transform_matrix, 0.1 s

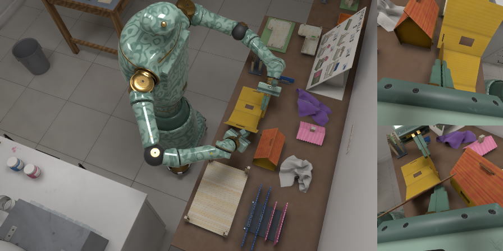R 558 -184 139, 29 79 -54, 94 -35 -1, 0. L 587 -5 110, 0 -80 -61, -100 0 0, 1. Base. Camera 678 -881 1510, -25 41 -88, 92 38 -9
right matrix: 0.193 0.938 0.289 0.558 0.503 -0.348 0.791 -0.184 0.842 -0.007 -0.539 0.139; gripper: 0.000
left matrix: 0.004 -1.000 0.001 0.587 -0.605 -0.003 -0.796 -0.005 0.796 0.002 -0.605 0.110; gripper: 0.001
base: 0.000 0.000 0.000

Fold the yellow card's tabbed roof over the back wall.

right matrix: 0.194 0.937 0.289 0.559 0.503 -0.348 0.791 -0.187 0.842 -0.008 -0.539 0.128
left matrix: 0.003 -1.000 0.002 0.587 -0.734 -0.003 -0.679 -0.034 0.679 0.001 -0.734 0.105; gripper: 0.000
